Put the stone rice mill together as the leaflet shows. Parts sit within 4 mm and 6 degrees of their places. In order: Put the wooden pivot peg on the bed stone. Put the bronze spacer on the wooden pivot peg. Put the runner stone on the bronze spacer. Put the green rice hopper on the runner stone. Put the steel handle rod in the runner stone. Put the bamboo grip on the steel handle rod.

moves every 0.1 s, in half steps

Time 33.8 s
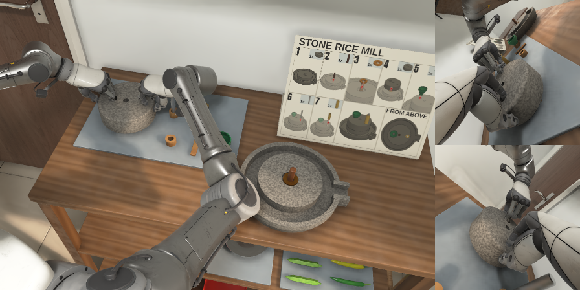C551 R457718466476594523410470531004t516533635i518558632m507548569r489545561e514690367 L424720472522595522403520511017t514479635i518440634m507452568r489454561e319673414

R486486505t506544478 L512482496t507450480
R485470503t506544478 L512466496t507450480
R486454501t506544478 L511450492t507450480
R486444495t506544478 L512440489t507449480e504474509
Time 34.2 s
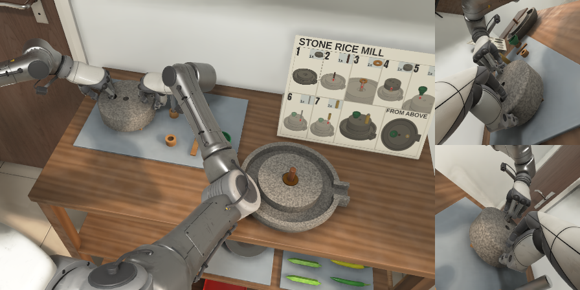C551 R457717468477595522410471532004t516533635i518558632m507548568r489547560e514689367 L424718474522595521403520511018t514480635i518441634m507451568r489454560e318671414

R487448492t506545478 L512444486t507449480
R488464494t506545478 L512460486t507449480
Rt506545478 L513474491t507449480
R489482498t506545478 Lt507449480
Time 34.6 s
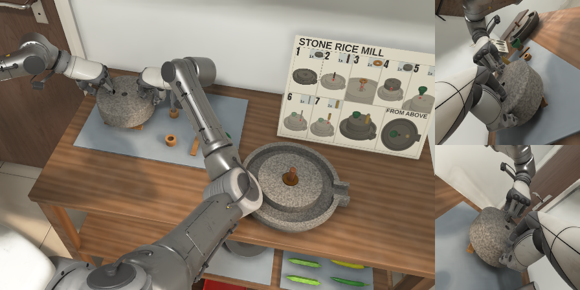C551 R457712467477595522410470532004t516533635i518558632m507548568r489547560e515688368 L424713473522595522403520511018t514480635i518441634m507451568r489454560e317668415

Rt506545478 Lt507449480
R489476495t506545478 L513474488t507449480
R489466495t506545478 L513462488t507449480
R489452495t506545478 L515448489t507449480
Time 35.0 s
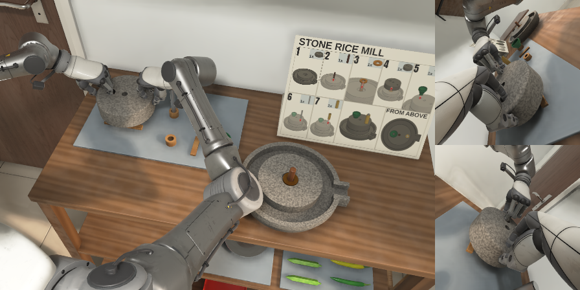C551 R457711467477595522410470532004t516533635i518558632m507548568r489547560e515687368 L424713473522595522403520511018t514480635i518441634m507451568r489454560e317668415

R491428494t506545478 L517424490t507449480
R497406492t506545478 L522404486t507449480
R508388484t506545478 L532386479t507449480
R520384476t506545478 L545380470t507449480
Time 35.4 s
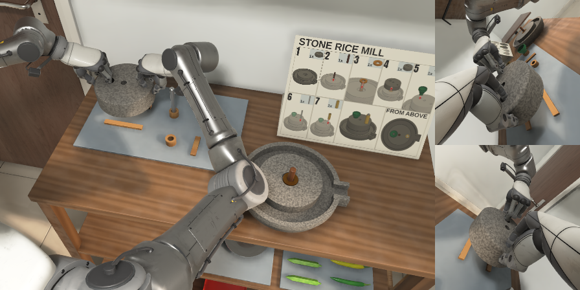C551 R459698466477595522410471532004t516533635i518558632m507548568r489547560e518681369 L426699472523595522403521511018t513480635i518441634m507451568r489454560e318662417

R538390467t506545478 L561386461t507449480
R552404459t506545478 L576400452t507449480
R566426452t506545478e550468476 L590422444t507449480e560470528
R575444447t506545478 L600442440t507449480
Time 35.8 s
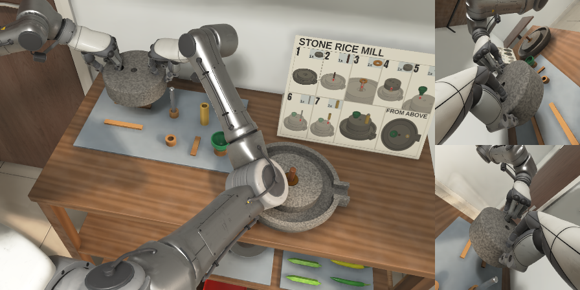C551 R471682459477595523410470532004t516533635i518558632m507548568r489547560e528675364 L438683465522595522403520511018t513480635i518441633m507451568r489454560e325654421

R580462444t506545478 L604460436t507449480
R582476443501498502500t506545478 L605472433t507449480
R581484441t506545478 L604480432t507448480
R582486443t506545478 L604482432t507448480
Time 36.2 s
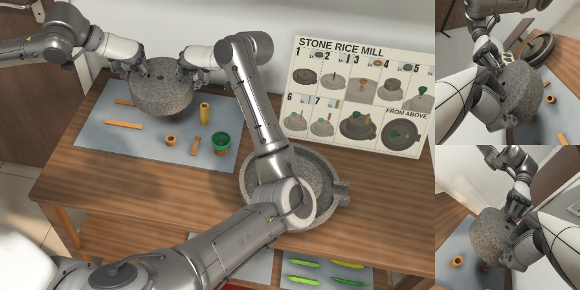C551 R490679448477595523410471532004t516533635i518558632m507548568r489547560e540675353 L458681454522595522403520511018t513480635i518442633m507451568r489454560e339655425

R582488443t506545478 L604484432t507448480
R581488441t506545478 L602484433t507448480
R581490441t506545478 L601484431501502494500t507448480
R580488444t506545478 L601484431t507448480
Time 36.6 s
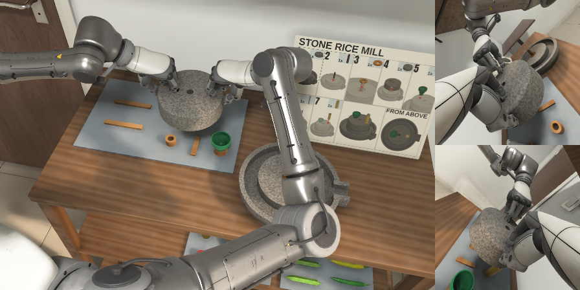C551 R510681436477595523410471532004t516533635i518558632m507548568r489547560e549675340 L478682442522595522403520511018t513480635i518442633m507451568r489454560e356658426

R579488445500498503500t506545478 L599484432t507448480
R579488445t506545478 L600482434t507448480e600498491
R579488442t506545478 L600484434t507448480e599494487
R579490442t506545478 L599484432t507448480
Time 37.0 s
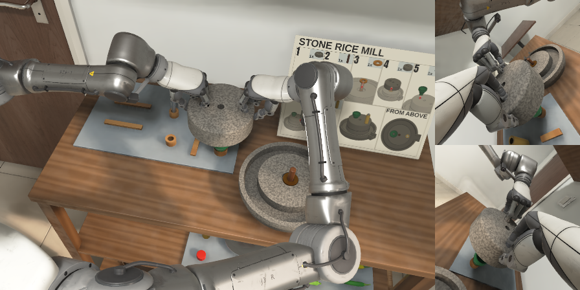C551 R529682425477595522410470532004t516532635i518557632m507548568r489547560e555674328 L497684431522595521403520510018t513481635i518442633m507451568r489454560e375659425

R578488443t506545478 L598484431t507448480
R579488445t506545478 L598484434t507448480
R579490445t506545478 L598484434t507448480i506530482
R579492445t506545478e513478478 L598486434501502494500t507448480
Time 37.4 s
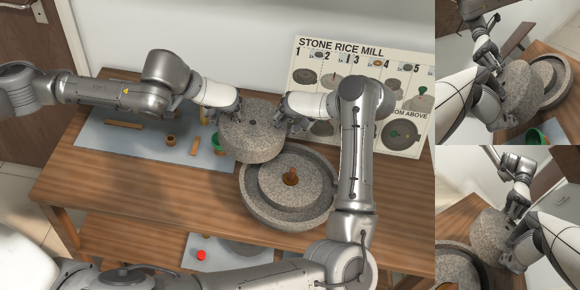C551 R549683413477595522410470532005t515532635i518557632m507548568r489547560e559672319 L517685419522595522403520511018t513481635i518442633m507451568r489454560e394659419

R579494445t506546478e513474483 L596488432t507448480
R577496446t506546478 L595492433t507448480
R566502452500498500500t506546478 L586498438t507448480
R554508458t506546478 L573502447t507448480
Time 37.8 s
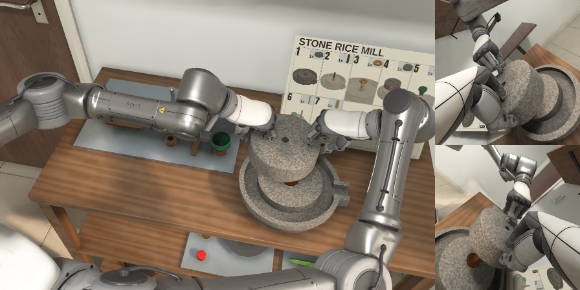C551 R567687402476595522410470532005t515532635i518557632m507548568r489547560e561668314 L535688408522595521402520510018t513481635i518442633m507451568r489454560e412659409

R530508473t506546478 L551504461t507448480e551486465
R509506486t506546478 L527502473t507448480e530474483
R493496498t506546478 L510492483t507448480
R486486501t506546478 Lt507448480
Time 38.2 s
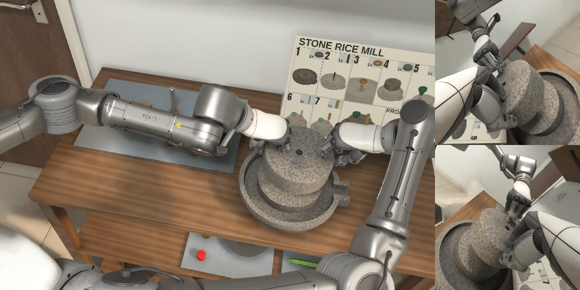C551 R574691398477595521410471532005t515532635i518557632m507548568r489547560e562668313 L542693404522595522403520510018t513481635i518442633m507451568r489454560e418657406

Rt506546478 L503478488499504496500t507448480
Rt506546478 Lt507448480
Rt506546478 Lt507448480
Rt506546478 Lt507447480
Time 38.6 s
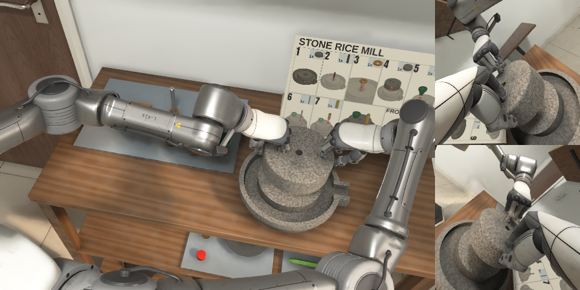C551 R574691398477595521410471532005t515532635i518557632m507548568r489547560e562668313 L542693404522595521403520510018t513481635i519443633m507451568r489454560e418657406

R485490503501496502500t506546478 L502484489498502497500t507447480
R484498505500496503500t506546478 L500492490496500498500t507447480
R482504503t506546478 L502500489t507448480
R484506502t506546478 L502500489t507448480
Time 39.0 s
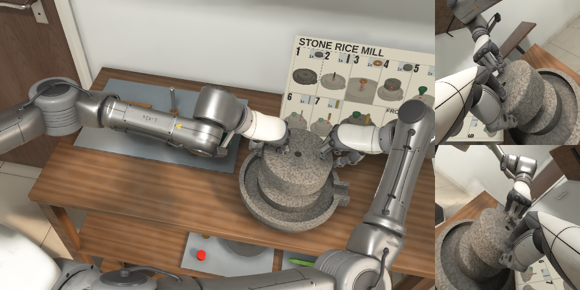C551 R574694398476595519410471532005t515532635i518557632m507548568r489547560e561669314 L542696404521596520402520509018t513481635i519443633m507451568r489454560e418658406

R486504501t506546478 L503500488t507447480e509500491
R486502501t506546478 L503498488t507447480e510492493
R486506501t506546478 L502502489t507447480e511488495
R486514501t506546478 L502508489t507447480e510496493
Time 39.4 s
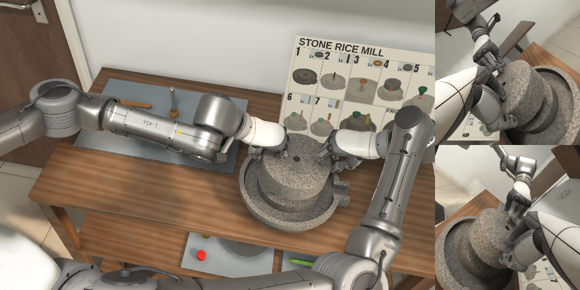C551 R574699398476595519410471531005t515532635i518557632m507548568r489547560e560671314 L542700404521596520402520509018t513481635i518443633m507451568r489454560e418659406

R486516501t506546478 L503512490t507447480e510504490
R486516501t506546478 L505512489t507448480e513498491
R486510501t506546478 L503506488t507447480e510490493
R486506501t506546478 L502500489t507447480e512490493
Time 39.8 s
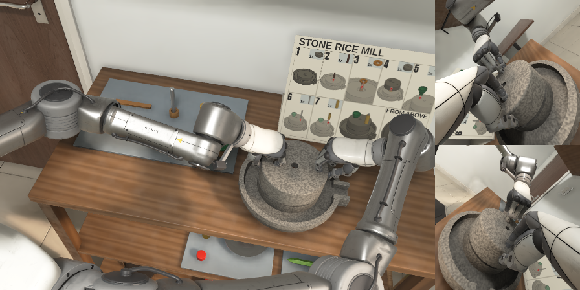C551 R574706398476595519410471531005t515532635i518557632m507548568r489547560e560674314 L542707404521596520402520509018t513481635i519443633m507451568r489454560e417660405

R486502501t506546478 L502496489t507447480e511496492
R486502501501498502500t506546478 L502496489t507447480e513500491
Rt506546478 L505498489t507448480e510500490
R487502502t506546478 Lt507448480
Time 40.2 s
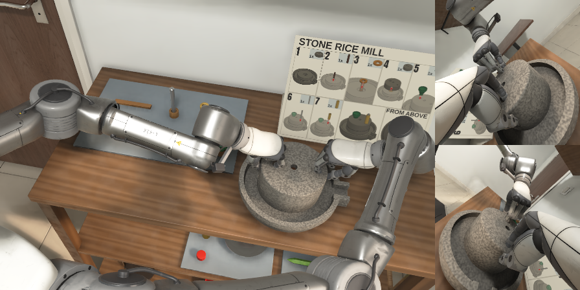C551 R574707398476595520410471531004t515532635i518557632m507548568r489547560e559674314 L542708404522595520402520509018t513481635i518442633m507451568r489454560e418660405

Rt506546478 Lt507448480
Rt506546478 Lt507448480
Rt504535486i504480489 Lt507448480
R493502500t501513497i501493497 L504496492t507448480
R498502497t500499500i500501500 L502496493t507448480
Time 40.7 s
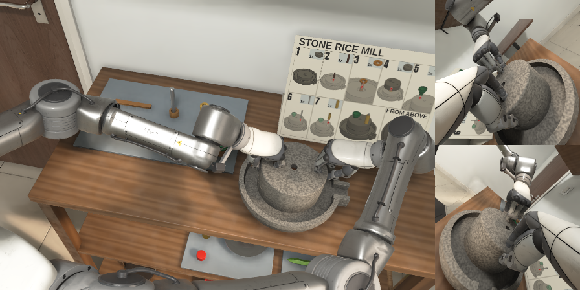C551 R574707398476595519410471531005t515532635i518558632m507548568r489547560e559674315 L542708404521596520402520509018t513481635i518442633m507451568r489454560e418659405

R504502495 L501496494t507448480
R510502493t500499500i500501500 Lt506449480
R511498492t500499500 Lt506450481i506531481
R511496492t499497500i500500499 Lt506451481
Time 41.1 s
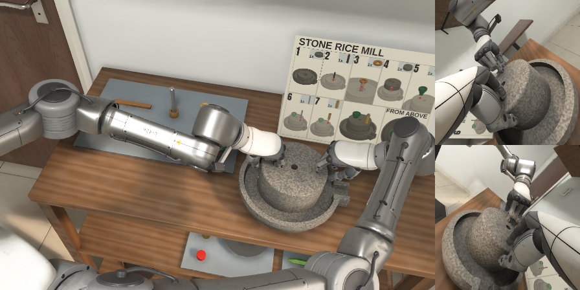C551 R575707397475595520410470530009t515531635i517564634m507548568r489547560e559674316 L541708404522596520402520509017t514479635i518441634m507451568r489454560e418660405

R510488493t499495499i500503499m500500502r500499503 L501496494t506451481
R508482494t500498500i500504500m500497505r500497506 Lt504462489i505525487
R504472495t500501500i499504500m500499507r500497507 Lt501486498i501509497
R502468496i499503500m500500507r500498507 L496496495t500500499i500499500
